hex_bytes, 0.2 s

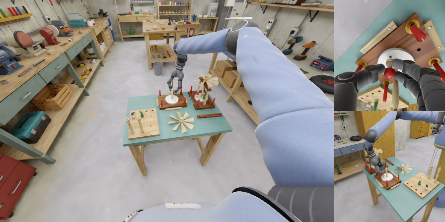R 53 597 841, -24 93 -26, 82 6 -57, 15, tips 0 -20 176, 15 14 176, -15 21 178. Base. Camera 698, 0 71 70, 100 0 0

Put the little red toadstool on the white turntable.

802802814800800800FE9800800800800800800800800800800800800
